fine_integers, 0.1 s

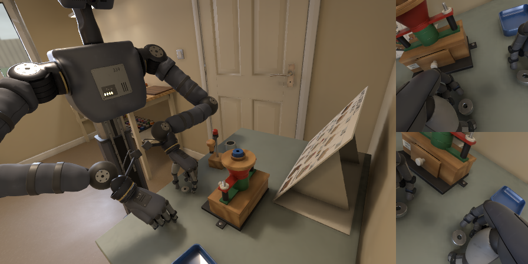R 479 -106 15, -8 25 -97, 95 33 0, 31, tips 15 15 124, 15 79 126, 6 43 73, -10 39 63, -22 39 56. L 437 14 17, 8 -24 -97, -94 -33 0, 32, tips 15 -15 124, 15 -79 125, 6 -44 73, -10 -41 64, -21 -39 58. Camera 884 -278 483, -68 59 -43, 70 70 -13
47912,-10561,1541,-16931,-23768,-2256,3112,1470,1472,12449,1549,7857,12566,640,4311,7324,-1000,3928,6291,-2161,3928,5640,43732,1417,1744,24243,-17246,3132,3191,1549,-1454,12426,1541,-7912,12496,593,-4377,7278,-976,-4117,6353,-2114,-3877,5779

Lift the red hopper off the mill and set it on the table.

47923,-10567,2227,-16931,-23766,-2257,3094,1482,1473,12447,1557,7860,12564,640,4315,7375,-1012,3913,6435,-2140,3928,5767,43730,1413,1744,24243,-17246,3131,3212,1556,-1437,12427,1545,-7921,12494,587,-4388,7338,-976,-4117,6553,-2068,-3927,5986
